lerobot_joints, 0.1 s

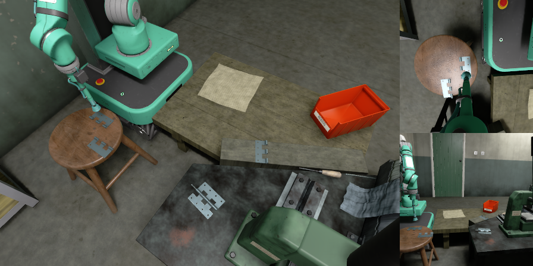R joints 69 -5 27 111 -13 53 91, 208 -377 184, 2 -1 -100, -9 100 -1, 40. Torso joints 57. Camera 887 -614 885, -32 44 -84, 83 56 -3
{"j1.pos": 69.0, "j2.pos": -4.6, "j3.pos": 26.8, "j4.pos": 111.3, "j5.pos": -13.1, "j6.pos": 53.3, "j7.pos": 91.0, "grip.pos": 100, "t1.pos": 56.9}

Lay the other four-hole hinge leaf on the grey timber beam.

{"j1.pos": 69.5, "j2.pos": -4.6, "j3.pos": 27.1, "j4.pos": 111.8, "j5.pos": -13.8, "j6.pos": 53.1, "j7.pos": 91.2, "grip.pos": 100, "t1.pos": 56.9}
